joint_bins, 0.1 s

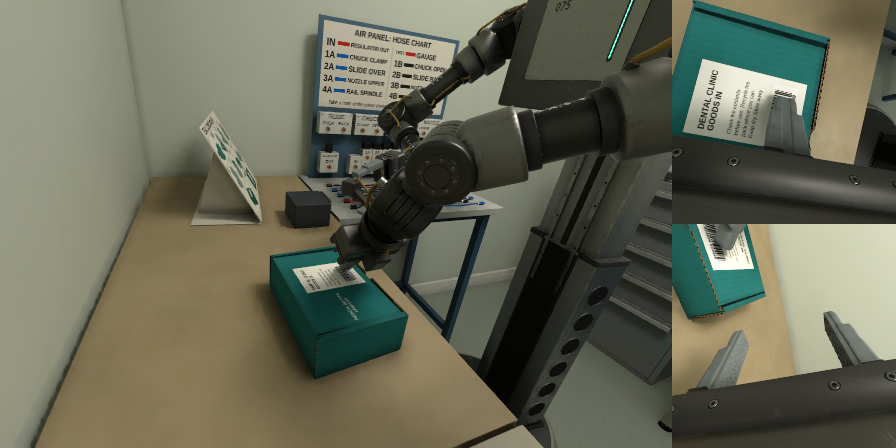R joints 44 22 -107 105 62 -45 -54, 536 -29 184, 88 38 -27, 27 6 96, 80. L joints 67 27 -99 71 -35 9 54, 599 109 94, 14 -59 -80, -97 -22 0, 0. Torso joints 931. Base. Camera 769 578 394, -26 -87 -41, -96 25 10

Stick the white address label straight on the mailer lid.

128 128 128 129 129 128 127 186 127 128 128 128 128 128 128 0 128 128 128 128
